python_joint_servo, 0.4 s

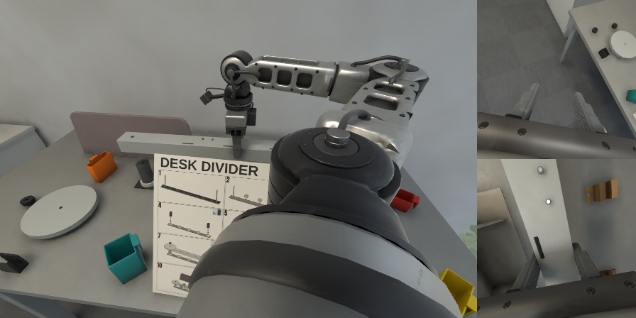R joints 88 112 -86 114 -88 92 -13, 245 -516 924, -1 0 -100, 26 -97 -1, 50. L joints 151 68 -133 124 -84 61 33, 440 247 1066, 54 -20 -82, -34 -94 0, 55. Torso joints 365. Base. Head -68 38. Camera 72 -81 1250, 29 -73 -62, -93 -37 0
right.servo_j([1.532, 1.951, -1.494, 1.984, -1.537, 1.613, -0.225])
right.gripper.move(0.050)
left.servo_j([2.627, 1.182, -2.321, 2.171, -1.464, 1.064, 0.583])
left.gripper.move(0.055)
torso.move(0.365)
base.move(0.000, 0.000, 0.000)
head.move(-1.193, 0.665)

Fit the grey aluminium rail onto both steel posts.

right.servo_j([1.528, 1.952, -1.499, 1.988, -1.539, 1.603, -0.222])
right.gripper.move(0.038)
left.servo_j([2.627, 1.184, -2.322, 2.172, -1.465, 1.065, 0.582])
head.move(-1.191, 0.665)
